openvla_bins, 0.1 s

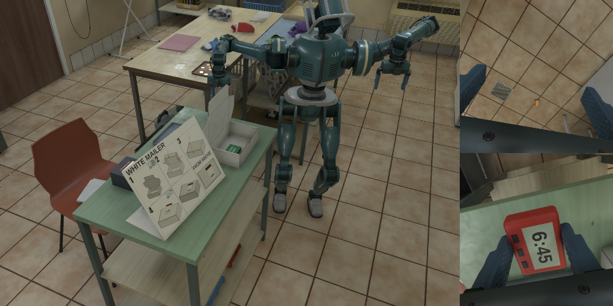R -58 -289 2004, -2 83 56, 92 24 -32, 54. L 724 -301 1742, 0 79 61, 100 3 -4, 110. Base. Camera 1964, 0 -79 -61

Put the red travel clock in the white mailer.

128 128 128 128 128 128 107 128 128 128 128 128 128 255 130 135 128
